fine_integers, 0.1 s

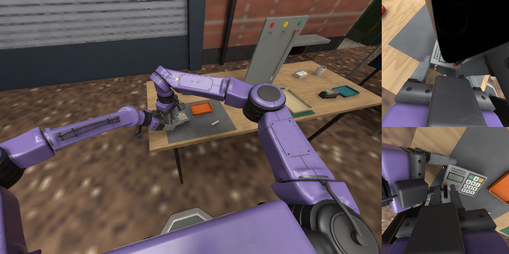R 558 -21 889, 0 0 -100, 71 -71 0, 24. L 577 -7 845, 26 -69 -67, -94 -35 0, 71. Camera 125 -18 1346, 61 -15 -78, -24 -97 0
55761,-2127,88914,29029,12006,-37,2430,57663,-741,84469,20679,-14340,9111,7057

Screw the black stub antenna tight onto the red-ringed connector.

55725,-2107,89748,29031,11991,-27,2430,57676,-733,84542,20592,-14294,9239,8557
